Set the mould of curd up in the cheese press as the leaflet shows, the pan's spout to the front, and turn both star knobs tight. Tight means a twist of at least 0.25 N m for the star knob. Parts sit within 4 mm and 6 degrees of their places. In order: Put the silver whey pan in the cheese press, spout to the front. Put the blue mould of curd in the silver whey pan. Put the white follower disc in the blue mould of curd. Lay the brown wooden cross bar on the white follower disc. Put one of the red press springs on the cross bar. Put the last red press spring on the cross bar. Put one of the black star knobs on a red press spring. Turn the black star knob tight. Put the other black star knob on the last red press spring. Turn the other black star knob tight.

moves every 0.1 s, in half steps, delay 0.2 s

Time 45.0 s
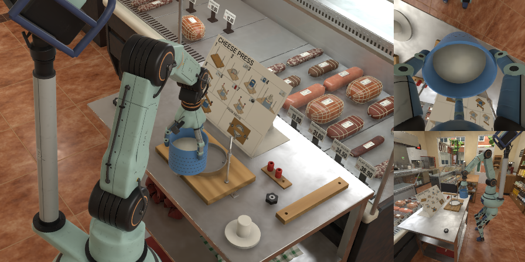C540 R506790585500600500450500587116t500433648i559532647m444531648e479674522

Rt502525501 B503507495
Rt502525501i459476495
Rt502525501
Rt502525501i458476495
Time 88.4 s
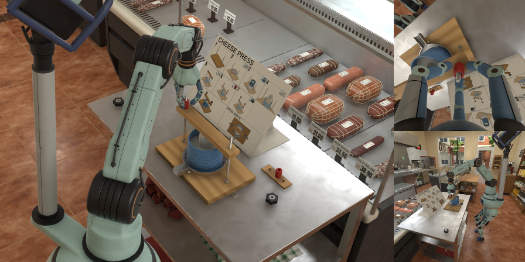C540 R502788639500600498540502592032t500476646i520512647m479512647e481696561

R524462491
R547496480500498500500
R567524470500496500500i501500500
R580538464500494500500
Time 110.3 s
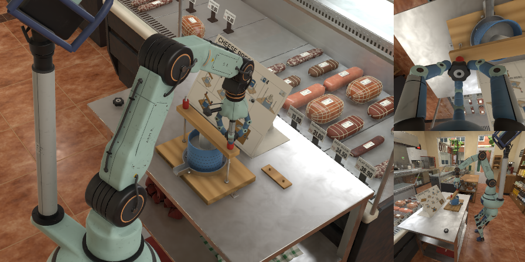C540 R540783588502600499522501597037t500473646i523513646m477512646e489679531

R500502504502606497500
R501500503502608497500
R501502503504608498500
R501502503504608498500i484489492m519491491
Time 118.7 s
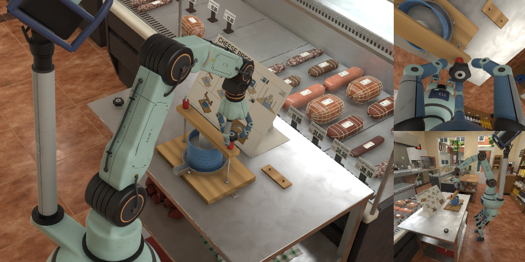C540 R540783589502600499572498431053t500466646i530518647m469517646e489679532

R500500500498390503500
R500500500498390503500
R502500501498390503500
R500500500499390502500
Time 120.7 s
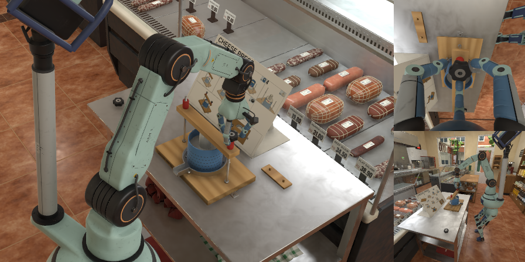C540 R540783589502600499401501484051t500467646i529517647m471517647e489679531

R500500500500476500500t500504499i496496498m503498499
Rt500509496i488492495m510495495
Rt500513493i480488491m517490491
Rt500512495i484490493m515492493
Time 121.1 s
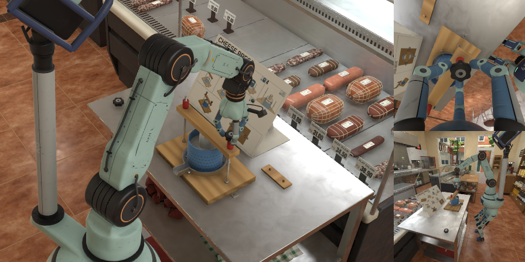C540 R540783589501600499421501439039t500474648i526515647m477513648e489679531

hold
R500500500500526500500
R500500500500570500500
R500500500501600498500
R499500502501610498500t500512495i483491493m515491493
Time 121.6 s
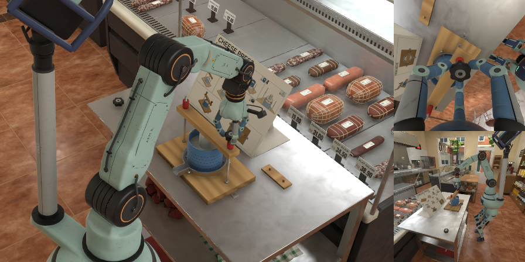C540 R540783588501600499416501446037t500475647i525514647m478513647e489679531

R499500502501610498500t500514494i481490492m516490492
R499500502501610498500t500516493i479490491m518489491
R497500501501610498500i478490490
R497500501501610498500t500517493
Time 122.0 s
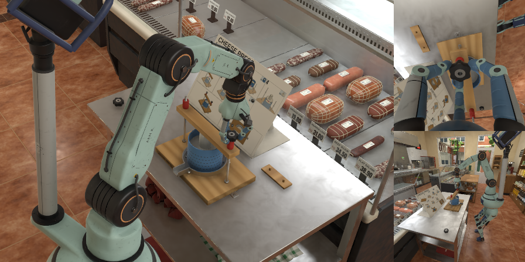C540 R540783588501600499402502521037t500474647i525513647m478513646e489679532

R499500502502610497500i479490491
R499500502502610497500
R498500503501610498500
R498500503501612498500
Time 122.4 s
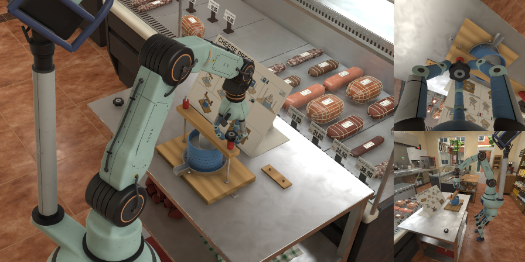C540 R540783588502600499450502586037t500474647i524513646m478512646e489679531

R498500503502610497500i481490491m520491490
R498500503502612497500
R498500503504612498500
R500500504504610498500
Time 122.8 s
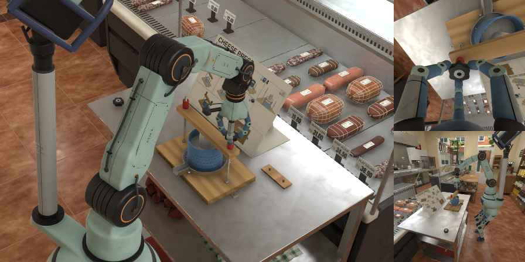C540 R540783588502600498530501595037t500474647i523513646m477512647e489679532

R500498504502610497500
R500498504501612498500
R500500504501610498500
R500500504502610497500
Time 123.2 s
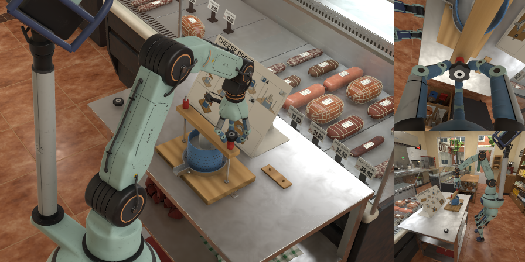C540 R540783588502600498591499541037t500474647i523514646m476512647e489679532

R500498504502610497500i483488492m522491490
R502498504502610497500
R502500504502612497500
R502500504502610497500
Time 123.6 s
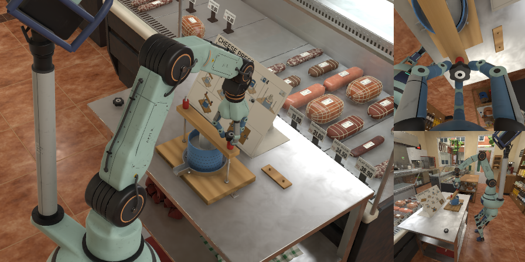C540 R539784588501600499592498461037t500475646i523515646m476513647e489679532

R502498504501610498500
R502498501501610498500i481487491m522489489
R502500501502612497500t500508497i490493496m511494495
R502500501502610497500t500499500i499500500m500499500
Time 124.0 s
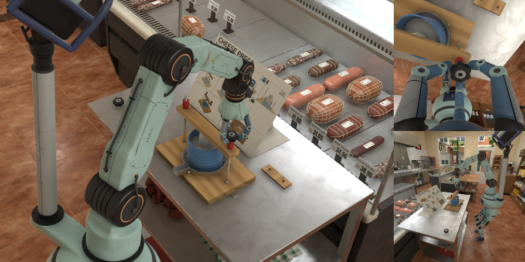C540 R539784588501600499533498406037t500475646i524515647m477514647e490679532

Rt500498500i501501500m498501500
R502500501499472502500t500496500i503502500m496502500
R500500500497410501500t500492500i506504500m493503500
R500500500497392501500m494503500
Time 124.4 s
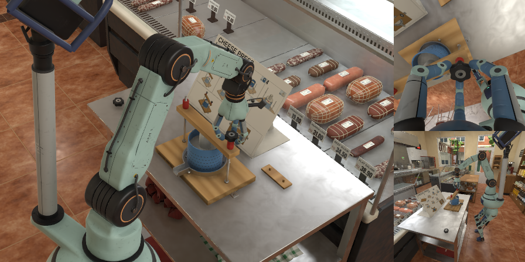C540 R539783588502600499466500406039t500474647i525515647m476514647e489679532

R500500500499390502500i503501500m497502500
R500500500498388503500
R500500500498390503500
R500500500499390502500
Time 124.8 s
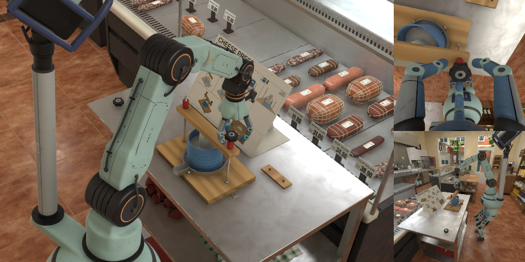C540 R540783589502600498527498404053t500466647i530519647m470517647e489679532

R500500500499390502500i499499500
R500500500498390503500m500499500
R500500500498390503500
R500500500499390502500
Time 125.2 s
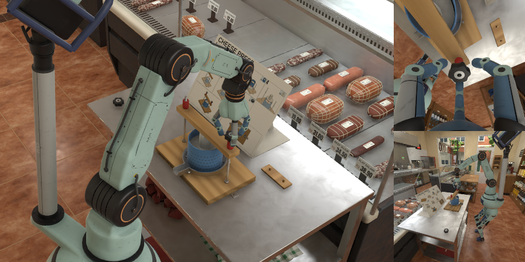C540 R540783588502600499594498465054t500466647i531518647m470518647e489679532

R500500500499390502500
R500500500499390502500
R500500500498388503500
R500500500498390503500
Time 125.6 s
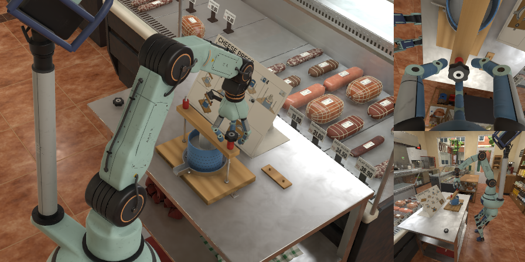C540 R540783588502600499589499546053t500466647i530517647m470517647e489679532

R500500500499390502500
R500500500499390502500
R500500500497390501500
R500500500497390501500
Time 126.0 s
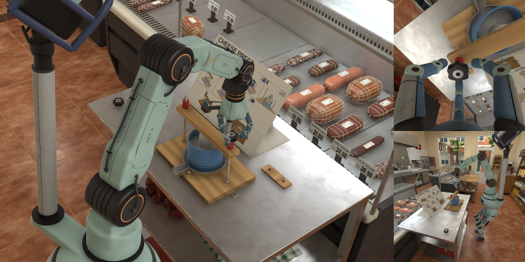C540 R540784589502600499525500597053t500466647i530517647m470517647e489679532

R500500500499390502500
R500500500498390503500
R500500500498390503500
R500500500499390502500
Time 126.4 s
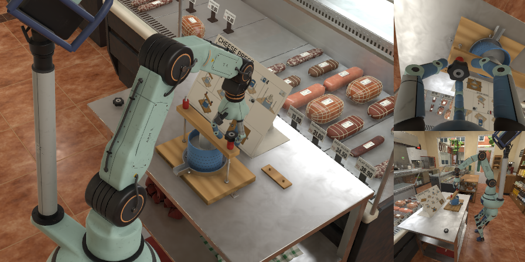C540 R540783589502600499446502584053t500466647i530517647m470517647e489679531

R500500500499390502500
R500500500499390502500
R500500500499390502500t500512500i489493500m511494500
R500500500499392502500
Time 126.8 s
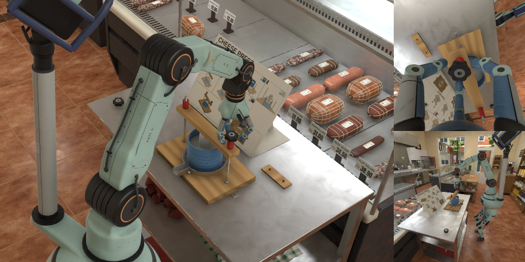C540 R540783588501600499401502516053t500466647i530517647m470517647e490679532

R500500500499414502500t500513500i488493500m512494500
R500500500500460500500t500502499i496497498
R500500500500490500500t500508496i489492494m509495495
Rt500514494i482487490m516491491
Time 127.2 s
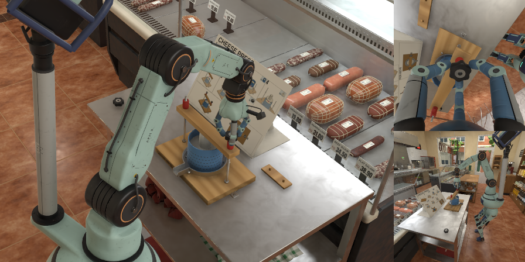C540 R540783588501600499417500444039t500473648i524515649m477513648e490679532

Rt500517493i479486489m519490489
R502500501501526498500t500518492i478485488m521489489
R499500502501570498500t500517493
R500498500501598498500t500512496i483489493m514491494
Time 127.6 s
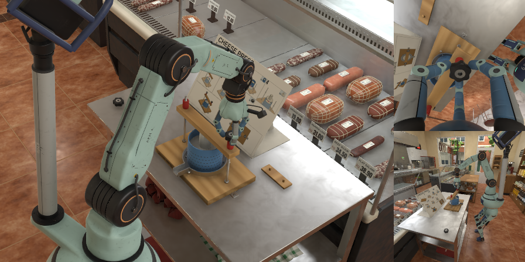C540 R540784588501600499420500440037t500474647i524515647m477513647e490679532

R500498500501610498500t500513495i482490492m514490493
R500500500501610498500t500515494i480489491m516489492
R500500500501610498500t500517493i478488489m518488490
R499498502502612497500i477488489m519488490
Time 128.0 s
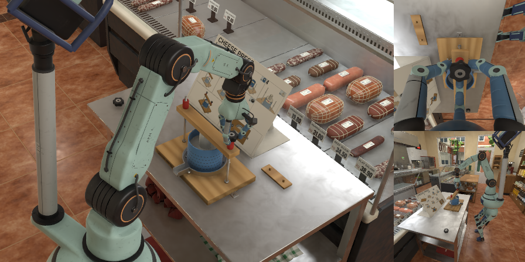C540 R540784588502600499400502500037t500473647i525514648m478513647e489679532

R499498502502610497500
R499500502504610498500
R499500502503610499500
R499498502501610498500
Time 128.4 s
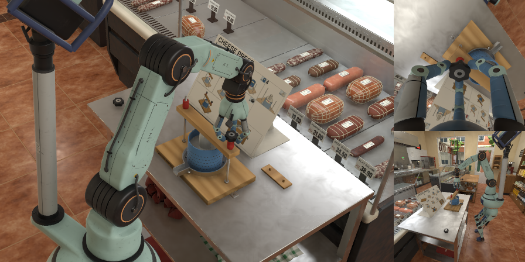C540 R540784588502600499426502567037t500473647i524513647m478512647e489679532

R499498502501610498500
R498498503502610497500
R498498503502612497500
R498498503502610497500
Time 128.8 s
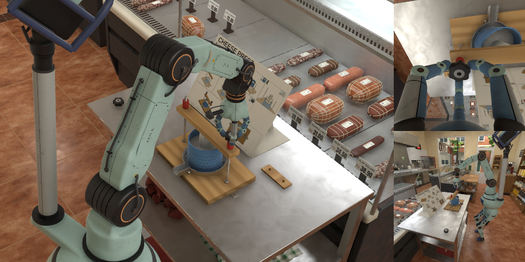C540 R540784588501600499510501600037t500473647i523513647m478512647e490679532

R498498503502610497500i480488491
R498498503502610497500
R498500503502610497500
R500500504502610497500
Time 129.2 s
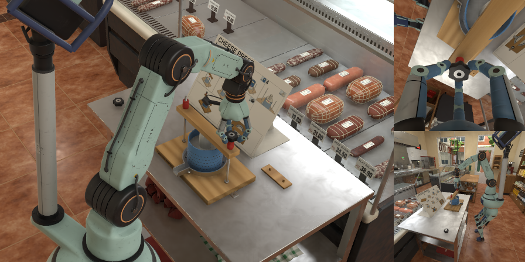C540 R540784588502600498580500559037t500473647i523514647m477512647e490679532

R500498504502610497500
R500498504502610497500
R500500504502610497500
R500498504501610498500
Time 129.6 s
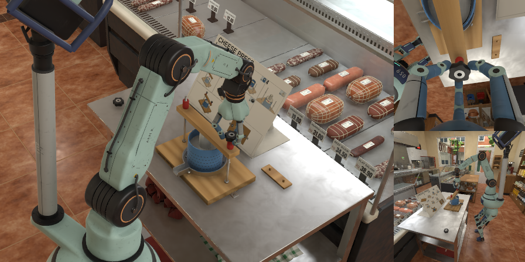C540 R540784588502600498598498481037t500474647i522514647m477512647e490679532

R501498503501610498500
R502500504502610497500i480485490m521487489
R501498503502610497500
R501498503502612497500t500508497i489492496m511493495
